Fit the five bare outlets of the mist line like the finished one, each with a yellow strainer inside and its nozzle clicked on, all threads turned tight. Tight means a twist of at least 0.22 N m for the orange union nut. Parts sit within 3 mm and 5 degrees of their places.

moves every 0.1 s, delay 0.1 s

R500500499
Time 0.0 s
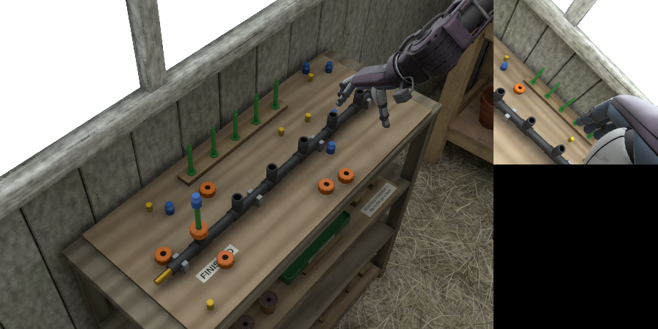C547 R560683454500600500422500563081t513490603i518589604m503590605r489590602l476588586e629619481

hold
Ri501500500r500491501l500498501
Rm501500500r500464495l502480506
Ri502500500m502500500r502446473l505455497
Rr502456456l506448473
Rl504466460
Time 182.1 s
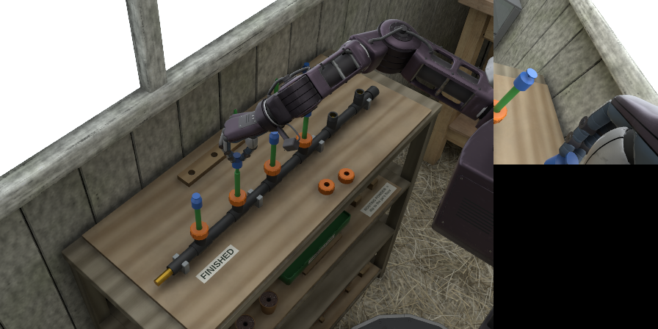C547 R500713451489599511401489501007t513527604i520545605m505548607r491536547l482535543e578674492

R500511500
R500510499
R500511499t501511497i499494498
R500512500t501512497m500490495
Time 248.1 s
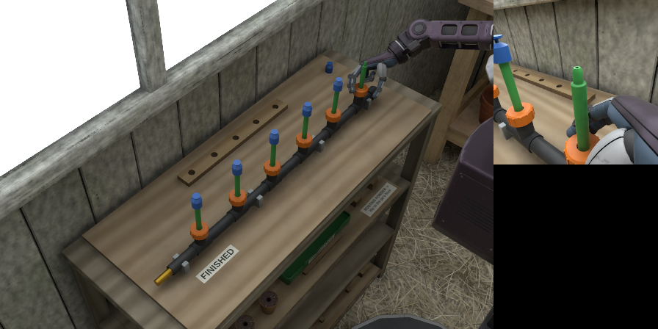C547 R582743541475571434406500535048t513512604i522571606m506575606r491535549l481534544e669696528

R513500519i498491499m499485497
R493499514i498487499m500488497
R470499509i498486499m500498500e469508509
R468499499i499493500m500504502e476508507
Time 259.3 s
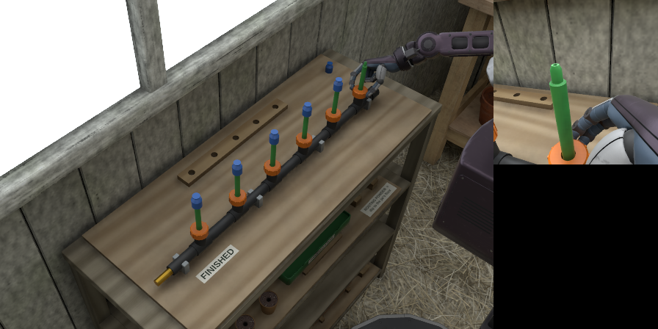C547 R580744543452571449427500568031t510519604i520562605m505563606r492534548l482535543e678697525

Rt507527491i498483496r500501499
R499500499
hold
R500500499500504500500
R500500498500510500500
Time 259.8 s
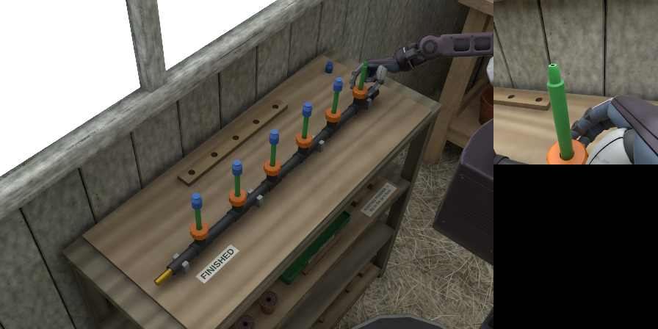C547 R580744543451571449429500570031t510518604i520562606m505562605r492535547l482535543e678696525

R501500498500514500500t508527491r500501499
R500500497500514500500
R500501497500513500500
R500501497500514500500
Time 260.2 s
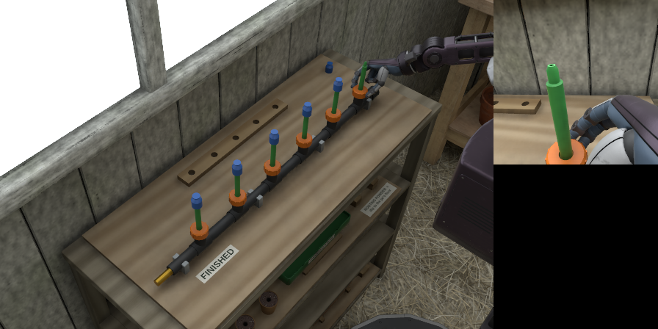C547 R580744543443571459441500581031t509519604i520562606m505562605r492536547l482535543e681695523

R499500497500512501500t510526491i498482495
R499500498
hold
Rt512526492m499484494
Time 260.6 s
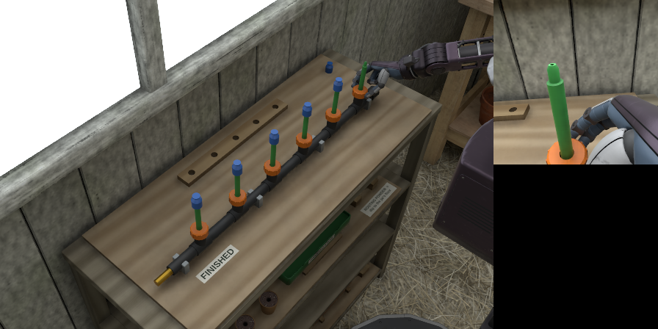C547 R580744542439571464449500586031t509519603i521562606m505562605r492536547l482535543e682696523

hold
Rt510520495i498486497m499488496
Rt503507499i499495499m500496499
Rt500499500i500501500m500501500
Rt500497500i500503500m500503500
Rt500495500i500505500m500505500
Rt502493500i499505499m500506499r500499503l500499503
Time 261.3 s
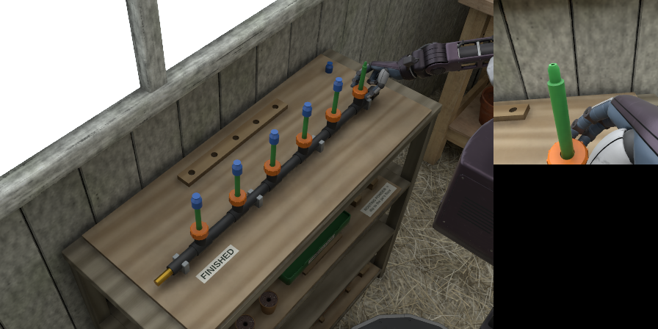C547 R580744542439570464450500586036t509516604i521565606m505565606r492536547l482535543e682696523

Rt503494501i499503500m500503500
Rt503497501i499500500m501500500r500498506l501498505
Rm500498500r500499503l500499502
hold
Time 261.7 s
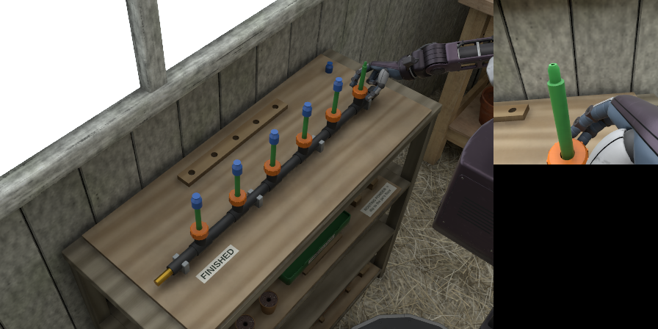C547 R580744542439570465450500587046t511510604i520568606m506569605r492534551l482533547e682696523

R501499500t501500500r500500502l500500501
R511494506501500499500t501500500r500499502
R521490515502500497500r500500502
R523490526505499491500r500500502l501500502
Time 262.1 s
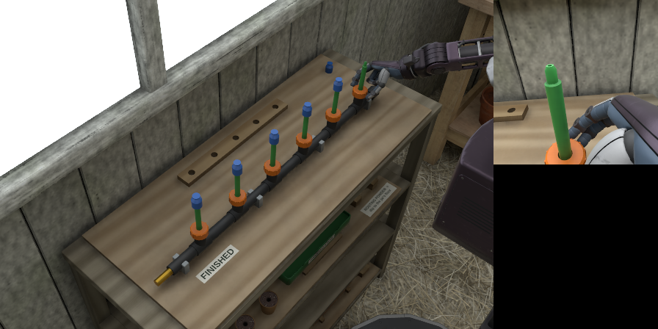C547 R583743544439571465450500587044t512511604i520568606m505568605r492533554l482533548e685696521

R515494533508497486500
R500498538510495483500
R487501540511495482500l500500501e464488519
R477504539512495482500e455485521
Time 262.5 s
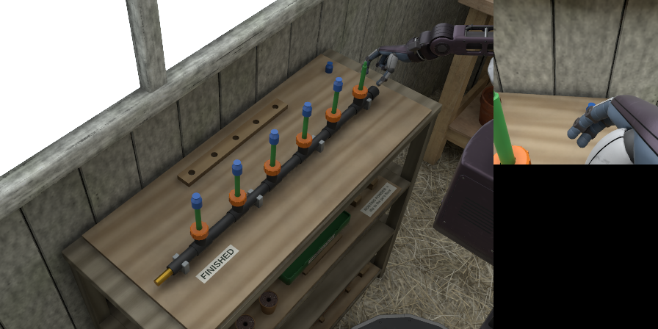C547 R588742558454584471446500584044t513511604i520568606m505568605r492534555l483533549e678693525

R473505536512496483500
R471506535513496483500
R470507533513496483500
R468509532513496482500
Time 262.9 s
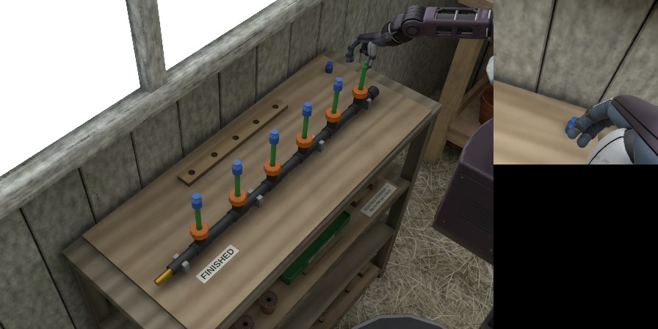C547 R578744573477596483441500581044t513511604i520568606m505568605r492534555l482533550e658689531

R468510530513496483500
R471511526511497487500
R476510520509498491500
R487507511506499495500
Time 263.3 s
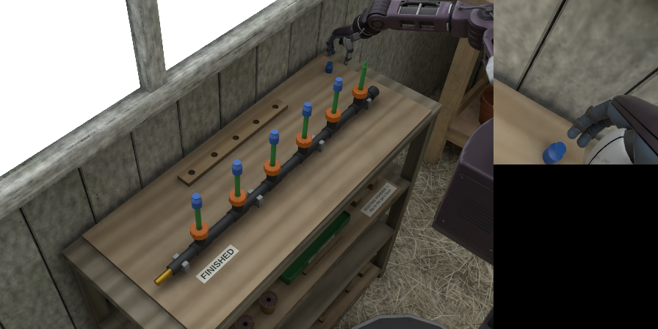C547 R567748585497600496437501578044t513511604i520568606m505568605r492534555l482533550e637690533

R495503504
hold
hold
hold
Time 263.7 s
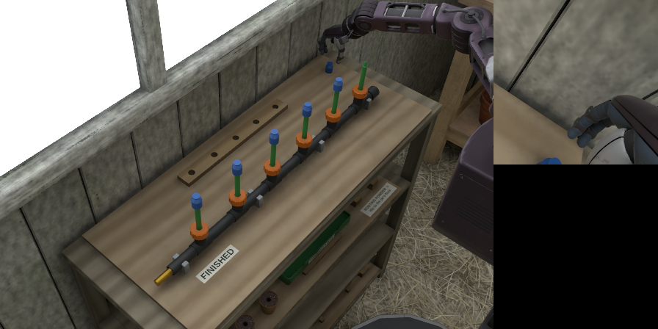C547 R565750587500600500437500578044t513511604i520568606m505568605r492534555l482533550e635691532

R499508498t500505500i500495500m500495500
R499516498e494504500
R500519499t500505500i500495500m500495500e494506500
R500516499t500504500i500494500m500495500e495506500
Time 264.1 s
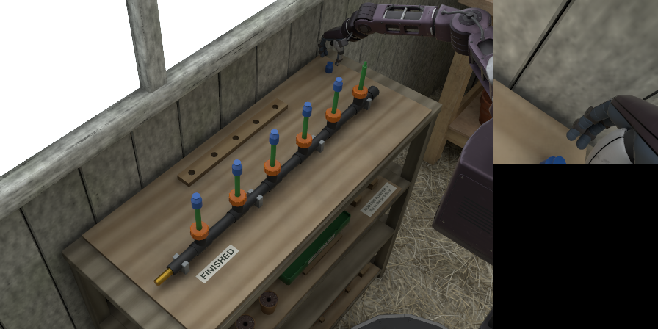C547 R565754587500600500437500577036t513515605i520564606m505563605r492534555l482533550e633692532

R501510499t500504500i500494500m500495500e497507501
R500503498500500500500t500504500i500494500m500495500e498504501
Rt500504500i500493500m500495500
Rt500504500i500493500m500495500
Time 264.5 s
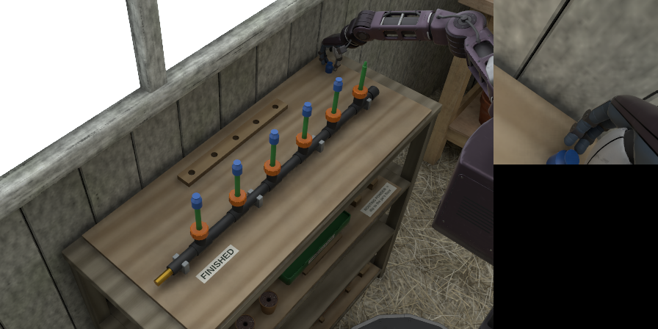C547 R565758587500600500437500578026t513519605i520557606m505558605r492534555l482533550e633694532

Rt500505500i500493500m500495500
Rt500505500i500493499m500495500
Rt500505500i500493499m500495500
Rt500503500m500495500
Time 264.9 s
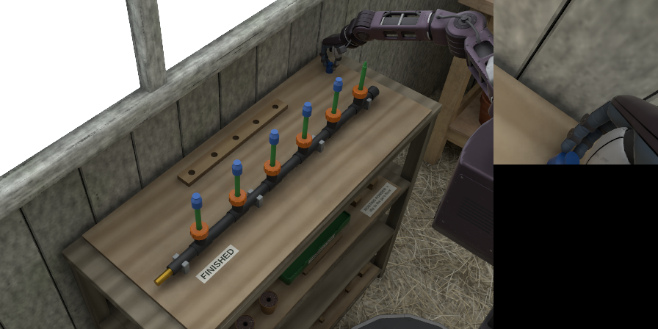C547 R565757587500600500437500578014t513524605i520549606m505552605r492534555l482533550e633694532

Rt500500499i499500500m500495500
Rt500505499i499499499m500499499
Rt501510497i499497499m500498498r500500499l500500499
Rr500500497l500500498
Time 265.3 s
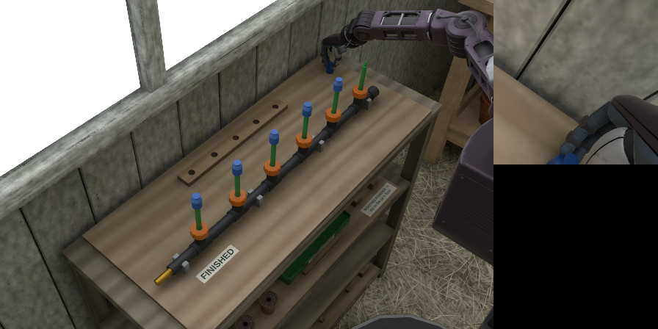C547 R565757587500600500437500578011t513524605i519546605m505549605r492534555l482533550e633694532

Rm500497498
R501497499i499496498m500495498l501500498
R501485497t500508498i499495498r500500498l501500498
R502471492501500500500t501509498r500500498
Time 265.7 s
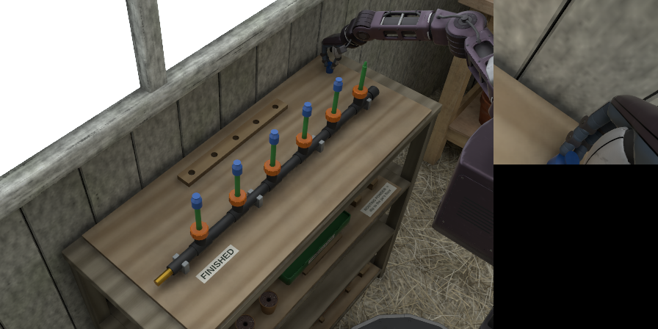C547 R565757587500600500437500578009t513527604i520546605m505550605r492534553l482533548e633693532

R505458481502500500500
R509452471503500500500t501510497r500500498l500500498
R511451464503500500500t501510497i499495498r500500498
R512453461503500500500t501512496i499494498m500495498r499500498l500500498e532474495
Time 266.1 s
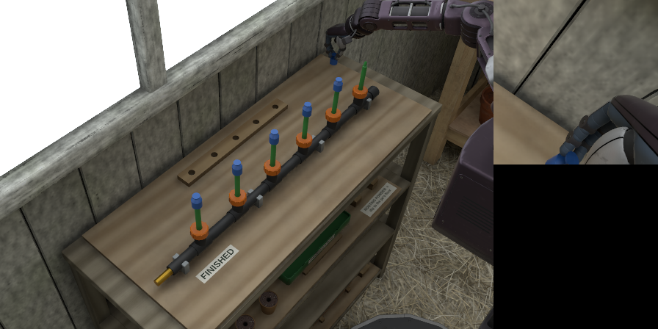C547 R567741580500600503437497577007t513528604i520546605m505549605r492534550l483533546e644683532

R512455458503500500500r499501498l500501498
R512456456503500500500
R513457455503500500500
R513459455503500499500m499494497r500501499l500501499
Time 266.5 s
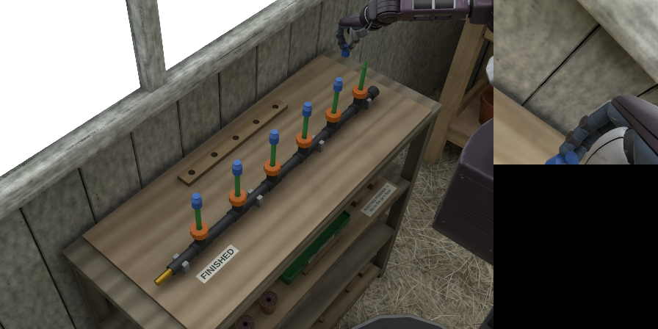C547 R572724564499600508437493577007t513528604i520546605m506549605r491534548l482534544e655675530

R513462455503500499500
R513467456e515484492
R511479462501500500500e512484492
R508492471501500500500e508488494
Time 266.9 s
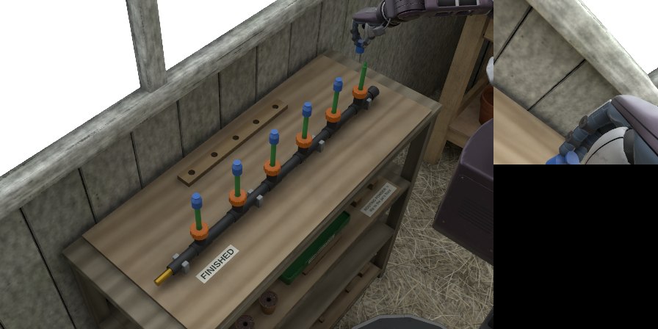C547 R577710547499599512437490577007t513528604i520546605m505549605r492535547l482535543e661670527

R504499483e504494497
hold
hold
hold
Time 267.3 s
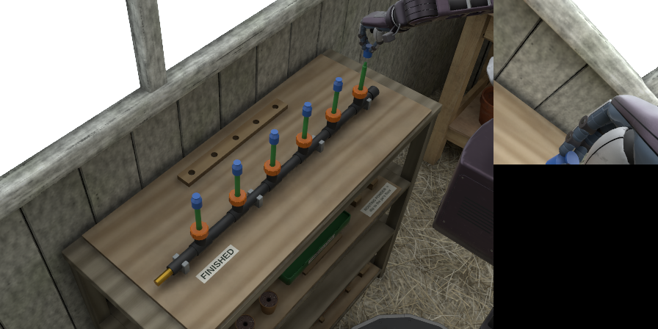C547 R579709542499599513437489577007t513528604i520546605m505549605r492535547l482535543e662668526

hold
R500506499500500501500
R500512499500500502500
R500515499500500502500
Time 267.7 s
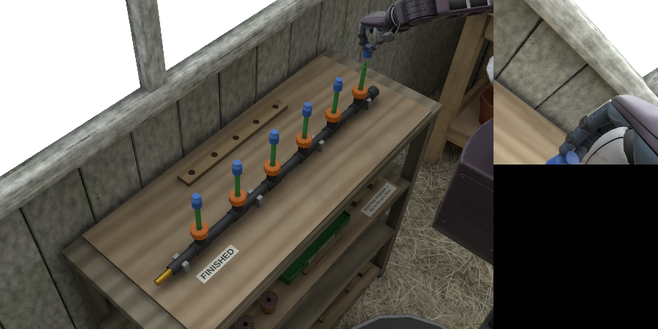C547 R579710542498599513437489577007t513528604i520546605m505549605r492535547l482535543e662669526

R500514499500500502500
R500512499
R500510499
R500510499
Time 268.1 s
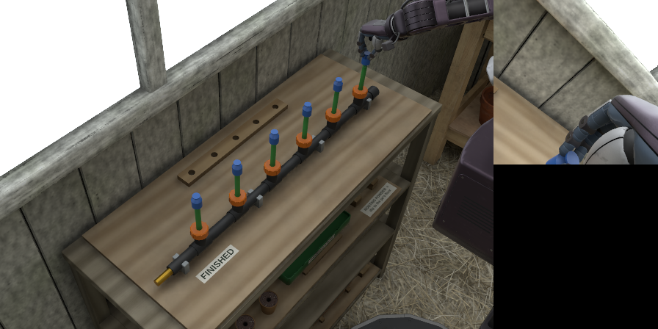C547 R579715542496599513437487577006t513528604i520546605m505549605r492535547l482535543e663672527

R500512499
R500513499
R500515500
R500512500
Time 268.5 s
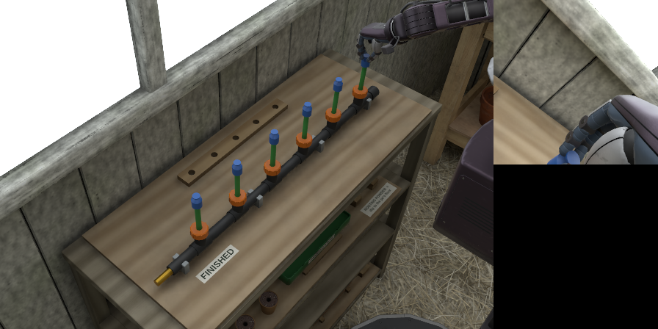C547 R579717542495599514437487577006t512529603i520546605m505550604r492535547l482535543e663673527

R500512500
R500509500
R500506500
R500501500
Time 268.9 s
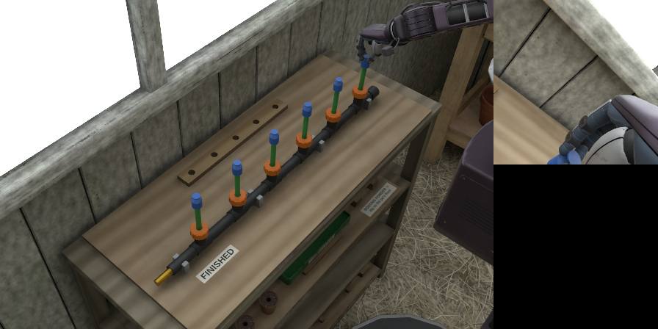C547 R579717542495599514437486577006t512529603i520546605m505550604r492535547l482535543e663673527

R500498500
R500497500
hold
hold
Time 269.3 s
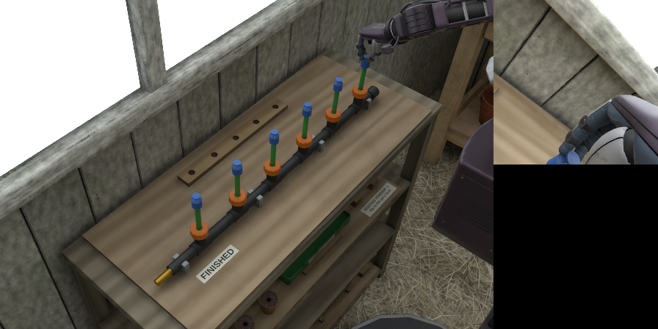C547 R579717542496599512437488577006t512529604i520546605m505549605r492535547l482535543e663673527

hold
Rt501506499i499497499m500497499r500501500
Rt500501500i500501500m500501500r500500499
Rt500498500i500503500m500502500r500499500
Rt500496500i500504500m500504500r500499500
Rt500489500i500514500m500510500r500500501l500500501
Rt500477500i501526499m500519500r500501504l500499503
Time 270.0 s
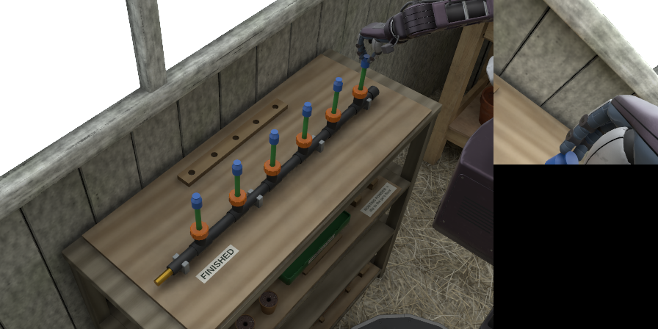C547 R579717542496599513437488577013t512525604i520549605m505552605r492534547l482535543e663673527

R499500498t500484500i500521499r500499504l501498504
Rt500491500i499511500r500499503l501499504
Rr500499505l500500503
Rl500500503
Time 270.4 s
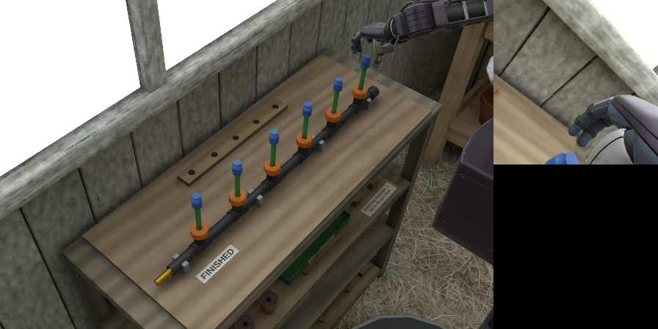C547 R579717542496599513437488577050t512508604i520571605m505570605r492534551l482533547e663672527

Ri500499500l500500501
Rl500500501
Rl500500501
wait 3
R501495500
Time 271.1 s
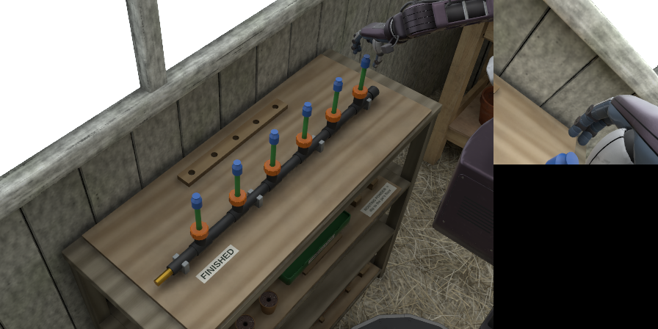C547 R579717542496599513437488577050t512508604i520570605m505570605r492534555l482533550e663673527

R504486501499501501500
R514485507496504504500e519501494
R528494517493507507500
R540506526491509509500
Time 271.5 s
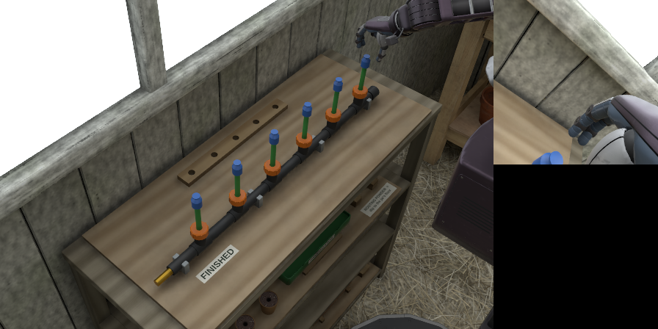C547 R584713545492599508441489580050t512508604i520570605m505570605r492534555l482533550e669674526

R545514531491510511500
R546519532491510512500
R546521531491510512500
R545521530492510512500
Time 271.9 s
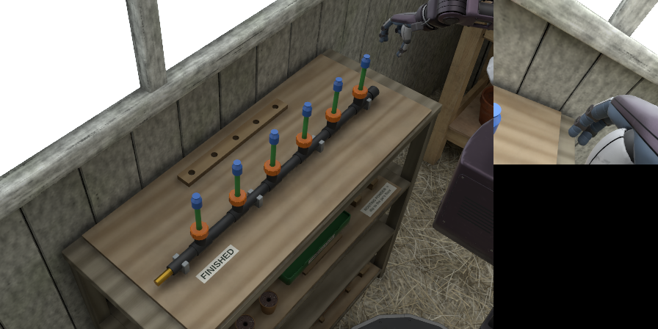C547 R601719557477597497454492588050t512508604i520570605m505570605r492534555l482533550e687690520

R544521529492510512500
R545522530493510513500
R546522530493511513500e521528478
R545522530494511513500e516525481
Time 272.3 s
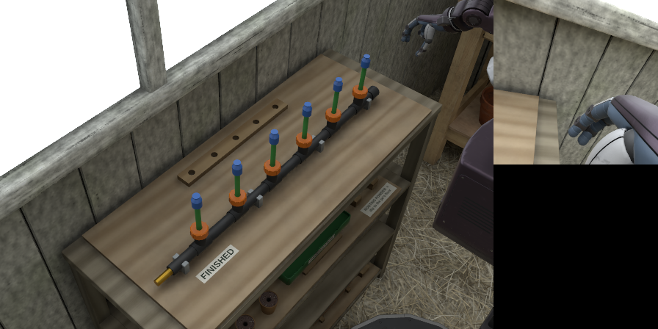C547 R618728569460591492468495595050t512508604i520570605m505570605r492534555l482533550e697702511

R544522530494510513500e511523484
R544522530495510513500
R545521530495510514500
R545520529496510514500
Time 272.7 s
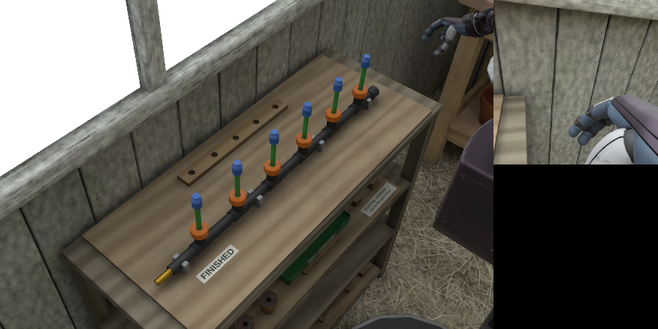C547 R636736581442581491482498598050t512508604i520570605m505570605r492534555l482533550e701709505

R543517528496510513500e498513498
R538514525497509511500
R529510520499505507500
R520506513500503503500
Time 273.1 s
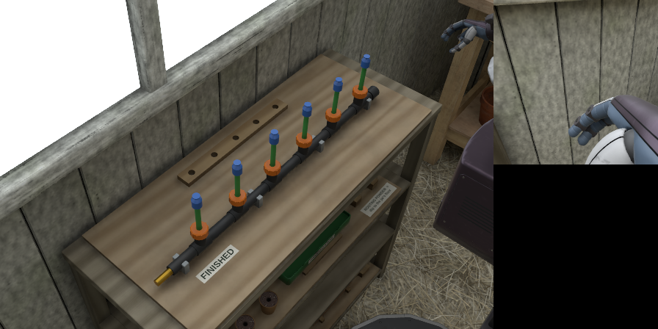C547 R651742592430571495493500600050t512508604i520570605m505570605r492534555l482533550e700713506

R509501506
hold
hold
hold
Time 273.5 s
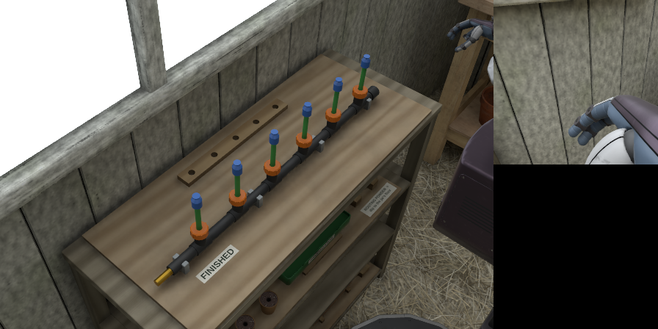C547 R653742594429571496494500600050t512508604i520570605m505570605r492534555l482533550e699713506

hold
hold
R498500499
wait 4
B500505500
B500513500
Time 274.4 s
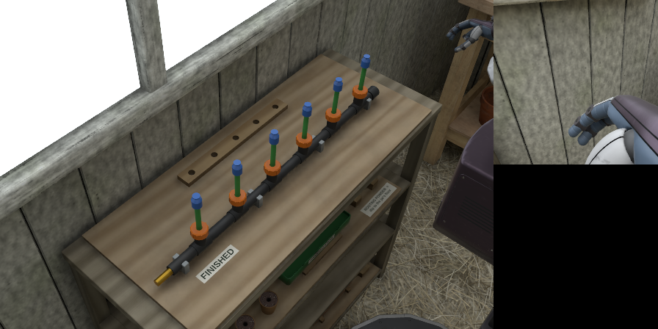C547 R653742594429571496494500600050t512508604i520570605m505570605r492534555l482533550e698713506

B500523500
B499532500
B499541500
B499548500
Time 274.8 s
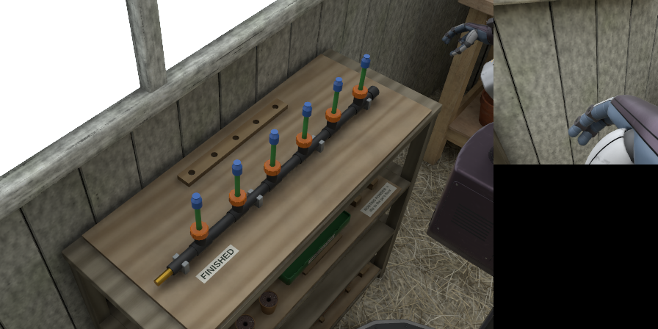C547 R646742586429571495494500600050t512508604i520570605m505570605r492534555l482533550e690713496

B499555500
B499561501
B499565501
B499569500
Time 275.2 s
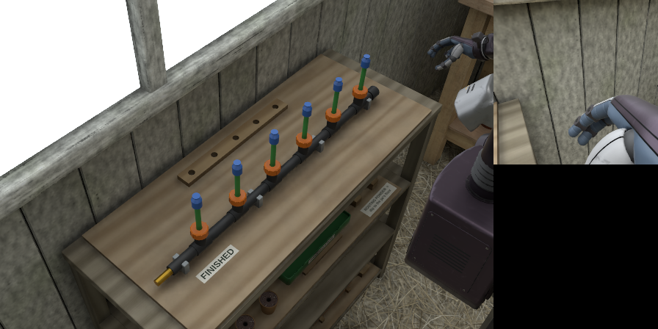C547 R630742568429571495494500600050t512508604i520570605m505570605r492534555l482533550e674713478

B499571500
B499572500
B499571500
B499571500
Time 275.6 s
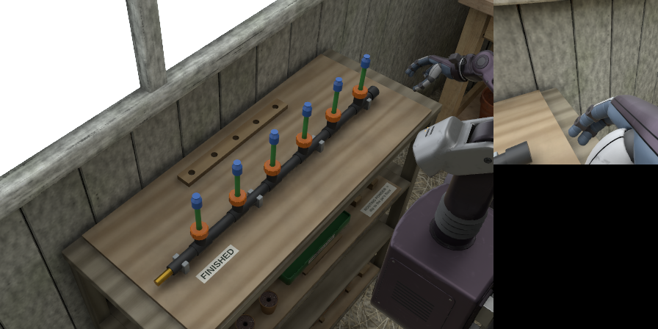C547 R611742545429571495494500600050t512508604i520570605m505570605r492534555l482533550e654713455

B499567501
B499563501
B499556500
B499550500
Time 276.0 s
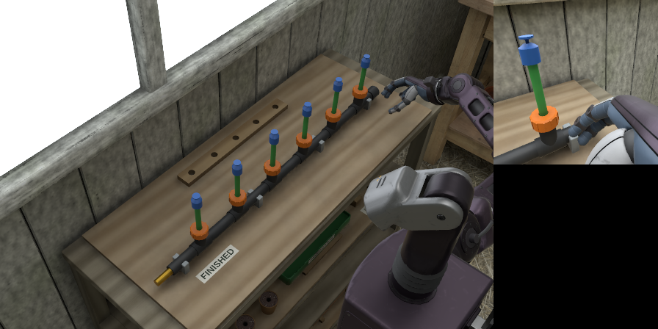C547 R592742524429571495493500600050t512508604i520570605m505570605r492534555l482533550e636713435

B499542500
B499534500
B500525500
B500515500
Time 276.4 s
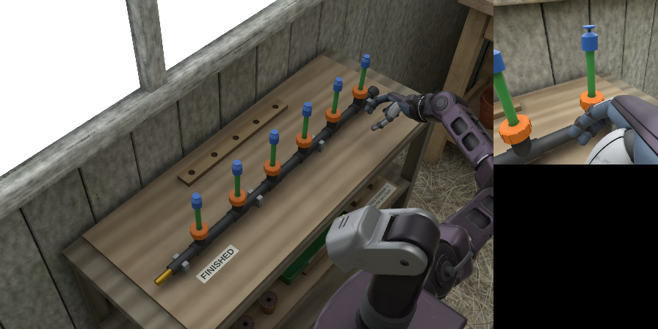C547 R581742511429571495493500600050t512508604i520570605m505570605r492534555l482533550e627713424

B500507500
hold
hold
hold
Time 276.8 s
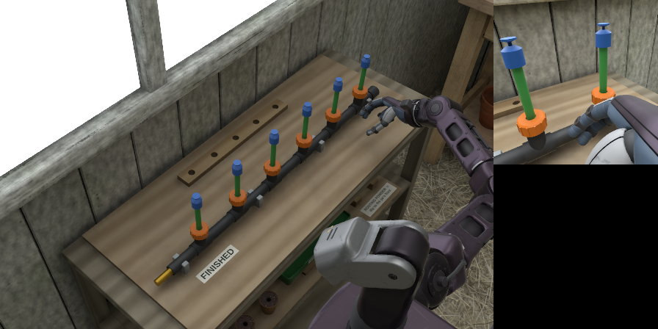C547 R580743510429571495493500600050t512508604i520570605m505570605r492534555l482533550e626713423

hold
R492495505
R486493512
R483493518e486471522
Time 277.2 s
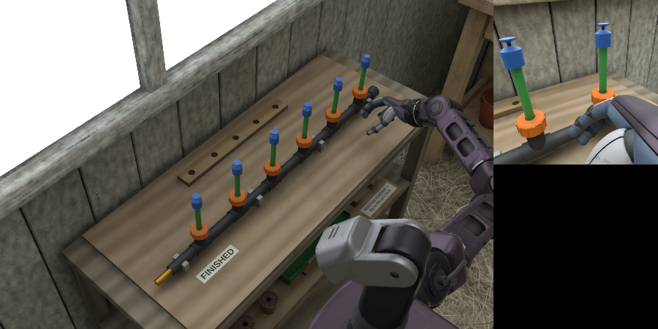C547 R578741511429571495493500600050t512508604i520570605m505570605r492534555l482533550e624710425

R482496519
R482500517
R482504513
R485505508
